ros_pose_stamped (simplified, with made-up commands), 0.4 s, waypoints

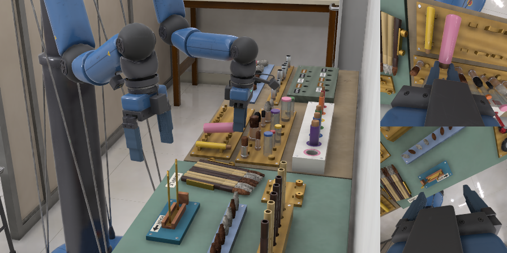R 520 -390 200, 12 0 -99, 0 -100 0, 94. L 471 79 65, -5 -2 -100, -30 95 0, 23. Base. Camera 1201 -1242 704, -52 76 -39, 83 56 -2
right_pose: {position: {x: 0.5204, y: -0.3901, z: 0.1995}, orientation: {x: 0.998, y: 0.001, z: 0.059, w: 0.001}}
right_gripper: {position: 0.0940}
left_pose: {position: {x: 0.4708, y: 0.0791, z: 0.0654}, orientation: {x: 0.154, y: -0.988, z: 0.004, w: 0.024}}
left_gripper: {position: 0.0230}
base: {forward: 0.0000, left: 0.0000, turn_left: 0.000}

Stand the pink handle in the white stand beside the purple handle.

right_pose: {position: {x: 0.5201, y: -0.3902, z: 0.1997}, orientation: {x: 0.998, y: 0.000, z: 0.059, w: 0.001}}
left_pose: {position: {x: 0.5117, y: 0.0774, z: 0.1460}, orientation: {x: 0.150, y: -0.968, z: -0.028, w: -0.197}}
left_gripper: {position: 0.0000}
base: {forward: 0.0001, left: 0.0000, turn_left: 0.000}
